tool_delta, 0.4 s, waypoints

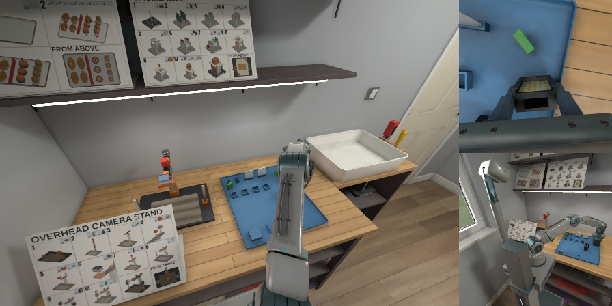R 339 726 762, -7 99 12, 86 0 51, 58. Base. Camera 775, 0 59 81, 100 0 0

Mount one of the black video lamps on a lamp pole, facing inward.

R503500487500500500490 B500500500
